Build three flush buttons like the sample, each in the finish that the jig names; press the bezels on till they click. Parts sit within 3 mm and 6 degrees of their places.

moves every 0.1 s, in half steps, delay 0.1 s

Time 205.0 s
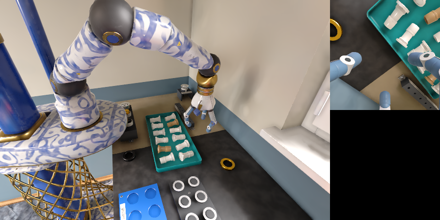C532 R539603386498600506446494584076t500454646i540523646m460523646e474505349

R594534422493526496500
R580558432493522496500
R561580448495516496500
R537580469495510496500
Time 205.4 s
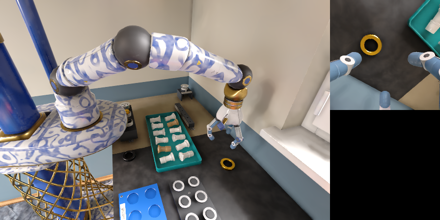C532 R558611369499600502462498592076t500454646i540523646m460523646e484520351

R518568486
R505542498
R502518501
R500506500
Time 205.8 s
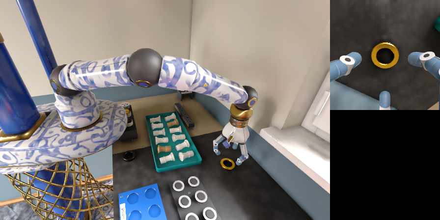C532 R563625365500600500466500594076t500454646i540523646m460523646e488531353

hold
hold
hold
R500498500500514500500
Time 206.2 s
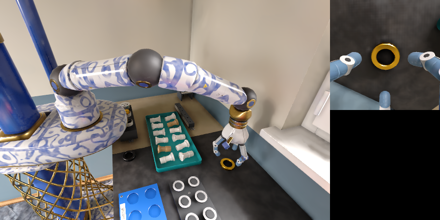C532 R563626365501600500466500594076t500454646i540523646m460523646e488531353

R500498500500528500500
R500500500500542500500e502502501
R498502499502552501500
R498500499502556501500
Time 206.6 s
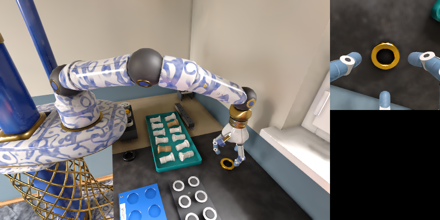C532 R563626365500600500490500600076t500454646i540523646m460523646e488531353

R500500500500558500500
R500508500500558500500
R500516500502556501500
R498532499502548501500
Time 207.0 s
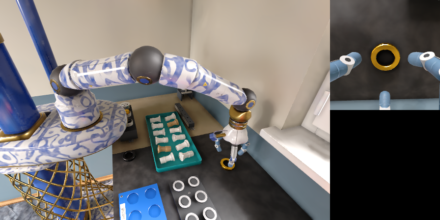C532 R563627365500600500533500594076t500454646i540523646m460523646e489530355

R500548500500534500500
R500548500500518500500
R500536500500506500500
R500522500
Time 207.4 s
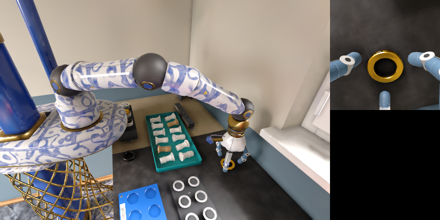C532 R563636365500600500553500585076t500454646i540523646m460523646e491534356

R500512500
hold
hold
hold
R499500502t500505500i496498500m504498500
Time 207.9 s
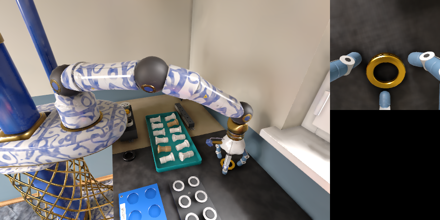C532 R563639365500600500553500585076t500454646i540523646m460523646e491537357

hold
R500500500t500505500i496498500
Rt500505500i496498500m504498500
Rt500505500i496498500m504498500
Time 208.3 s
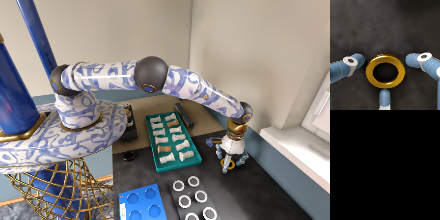C532 R563639365500600500553500585067t500459647i536521646m463521646e491537357

Rt500505500i496498500m504498500
Rt500505500i496498500m504498500
Rt500505500i496498500m504498500
Rt500505500i496498500m504498500
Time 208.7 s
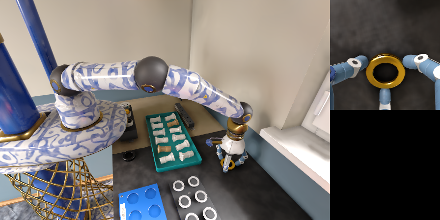C532 R563639365500600500553500585057t500465647i532519646m468519646e491537357

Rt500501500i499499500m500499500
Rt500516494i480488492m520488492
Rt500531485i462477477m538478478
Rt500541475i452472462m548473463
Rt500540476i453473463m547473464
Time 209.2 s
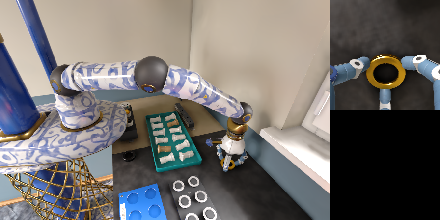C532 R563639365500600500553500585051t500468646i530517646m471518646e491537357

R500490500t500539478
R500474500
R498450499i453472463
R498426499
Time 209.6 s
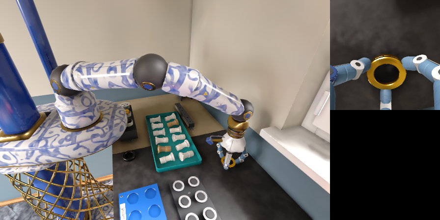C532 R563635365500600500553500585050t500470645i529518646m471518645e491535357

R498404499e481446493
R498388499e479442497
R497380501499500502500e479442503
R496376503
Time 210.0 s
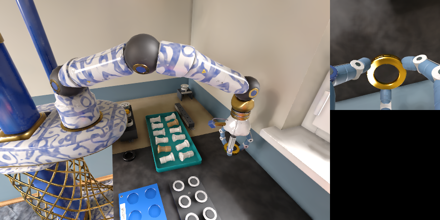C532 R563613365501600500553500585050t500470645i529518646m471518645e487523356

R488382512
R470394530500496500500
R449412549499492502500
R429438568499490502500
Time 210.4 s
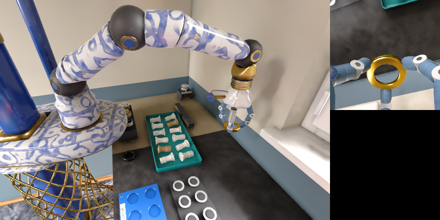C532 R559588369501600500552500586050t500470645i529518646m471518645e480508357

R418464580500490500500
R414482585502490501500e448440515
R412494584501490503500e456452516
R411500586501488503500
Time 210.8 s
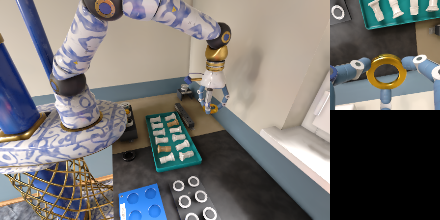C532 R541581387501600500545500589050t500470645i529518646m471518645e468492361

R410502587501488503500
R410502587501490503500
R410502587501490503500
R413502586502488501500
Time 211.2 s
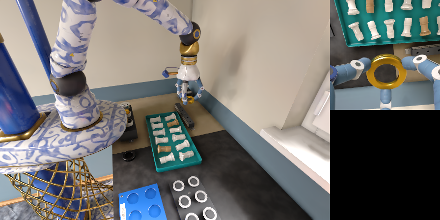C532 R522581406501600499538500593050t500470645i529518646m471518645e459482368

R413504586502488501500
R411504586501490503500e474480534
R413506586501490503500e480486532
R414514585502488501500e488490534
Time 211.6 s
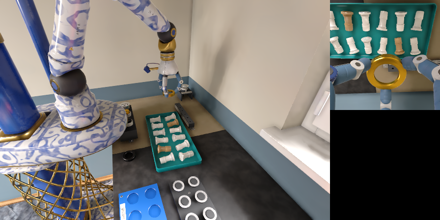C532 R502581425501600499530500595050t500470645i529518646m471518645e451476377

R417528582502488501500
R424548577502490501500
R440570562504492502500
R463590540
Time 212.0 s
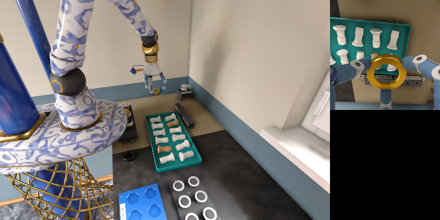C532 R485589442501600499522500598050t500470645i529518646m471518645e451475385

R481592520502498501500
R491576509502498501500
R496550503t500537479i453473463m545471464
R501524498
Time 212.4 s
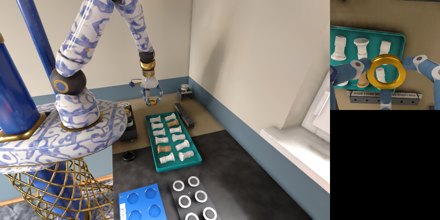C532 R481608446500600500520500598050t500470645i529518646m471518645e463482394

R501510498
hold
hold
hold
B496500500
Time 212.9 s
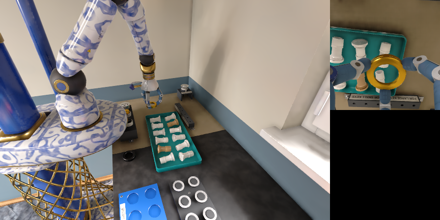C532 R481610446500600500520500598050t500470645i529519645m470517645e465484395

B485500500
B469501500
B455501500
B448501500
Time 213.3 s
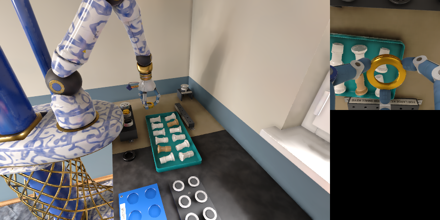C532 R475610445500600500520500598050t500470645i529519645m470517645e458484395

Ri454472463m547473463 B446501501
B451501501
B462501500
B476500500
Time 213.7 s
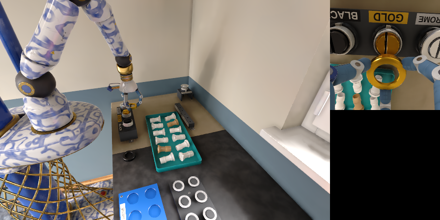C532 R451610443501600500520500598050t500470645i529518645m471518645e436484392

hold
hold
hold
hold
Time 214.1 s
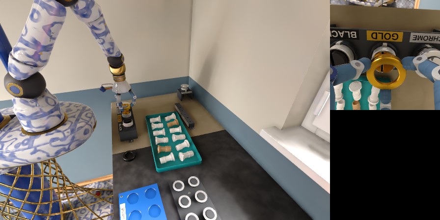C532 R446610442500600500520500598050t500470645i529518645m471518645e430484392

hold
hold
R499512497
R499524493502500501500
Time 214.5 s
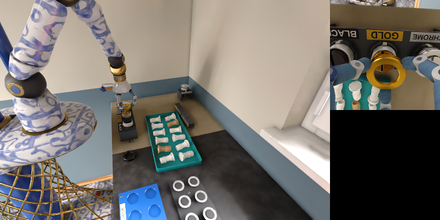C532 R446610442500600500520500598050t500470645i529518645m471518645e430484392

R498526495
R499522497
R498518499
R500516500
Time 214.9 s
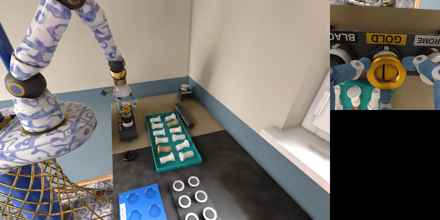C532 R446615441500600501520499598050t500470645i529518645m471518645e433486393

hold
hold
hold
R500508500502500501500
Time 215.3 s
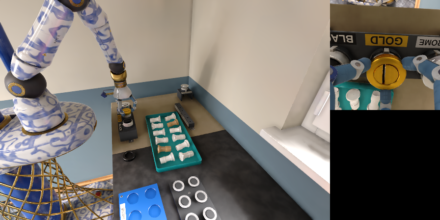C532 R446617441500600501520499598050t500470645i529518645m471518645e434487395

R500516500
R500518500502500501500
R500522500
R499524502t500538478i454472465m546473466
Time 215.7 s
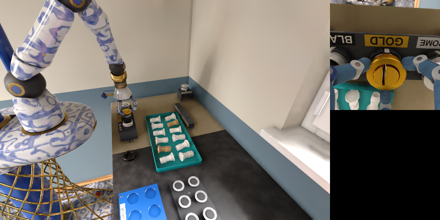C532 R446618441500600502520498598050t500469645i529518645m471518645e434488395

R499528502
R499530502
R499532502
hold
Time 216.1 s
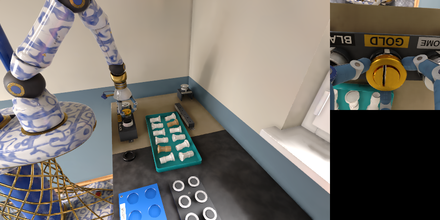C532 R446619441500600502520498598050t500469644i529518645m471518644e435488396

R503502504500500500500
hold
hold
hold
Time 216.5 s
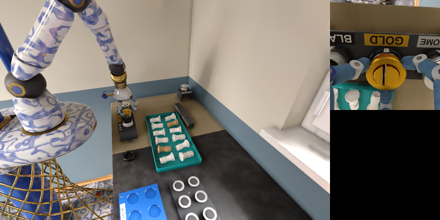C532 R446619441501600502520498598050t500469644i530517645m471518645e434488395

R501506503
hold
R500504500
R500502500
R500500500
hold
R500496500
R498492499499500502500
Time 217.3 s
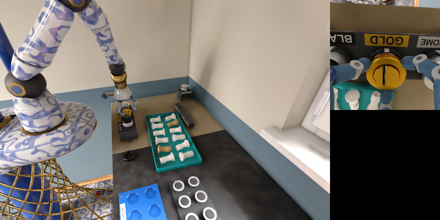C532 R446618441500600502520498598050t500469644i530517645m471518645e434487395

R496492498
R498494499
hold
hold
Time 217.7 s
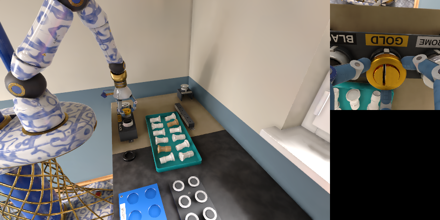C532 R446617441500600502520498598050t500469644i530517645m471518645e433487394

hold
R499504502
R498508504501500503500
R499508502
hold
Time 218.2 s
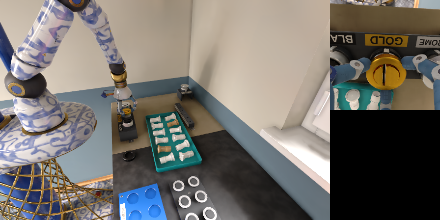C532 R446618441499600502520498598050t500469644i530517645m471518645e434487394

R497502501
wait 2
Rt500530486i462478477m537477478
Rt500511496i485491495m514491495
Rt500499500i500500501m500500501
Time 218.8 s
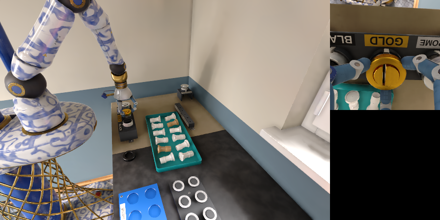C532 R446618441499600502520498598050t500469645i530517646m471518645e434488394

Rt500499500i501501500m500501500
Rt500499500i501501500m500501500
Rt500499500i501501500m499501500
Rt500495500i504502500m497502500
Rt500493501i505502500m495502501
Rt500493501i504502500m495502501
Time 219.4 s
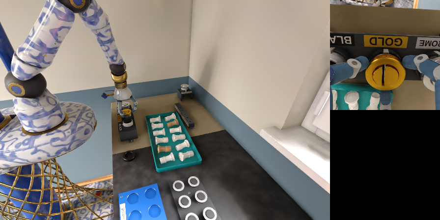C532 R446618441499600502520498598058t500465645i532519646m468520646e435488394

Rt500496501m497501501
Rm499500500
hold
hold
R500480500t500496500i504503500m497502500
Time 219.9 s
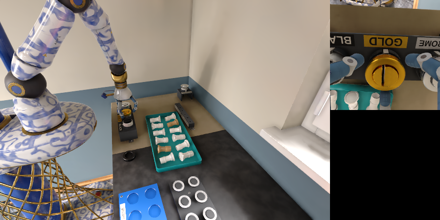C532 R446618441499600502520498598068t500458646i536520646m464521646e435488394

R501460494
R505450462498498499500
R513450428
R518464400498498499500m499500500
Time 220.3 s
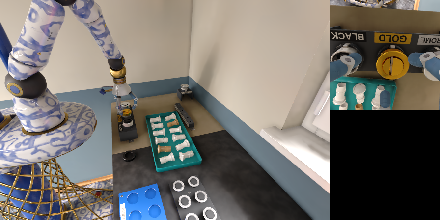C532 R447610436499600502519498598075t500454646i539523646m461523646e430483389

R521480381498498499500
R522494375498496499500e466486425
R524502374
R525514376497498501500
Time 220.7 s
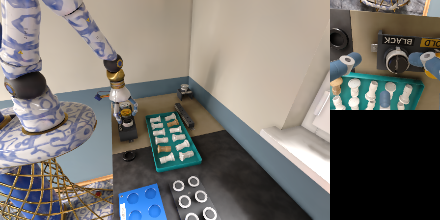C532 R452606409500600502517498599076t500454646i540523646m461523646e420478373

R522526384497498501500
R520550396498498499500
R516572417
R512576453
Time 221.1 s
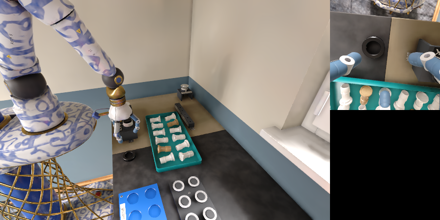C532 R456614385500600501516499599076t500454646i540523646m460523646e420481359

R506564483
R502540496
R500516500
R500504500
